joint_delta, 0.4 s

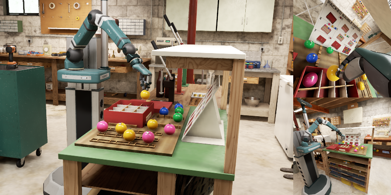R joints -58 39 89 14 0, 401 571 1025, 1 2 -100, 53 85 3, 2, tips 15 34 123, 16 58 125, 7 44 66. Torso joints 689. Base. Camera 1992 893 1308, -96 -19 -20, -20 98 3

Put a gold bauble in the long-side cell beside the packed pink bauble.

R511586497414500498t500503499i500497499m500500500
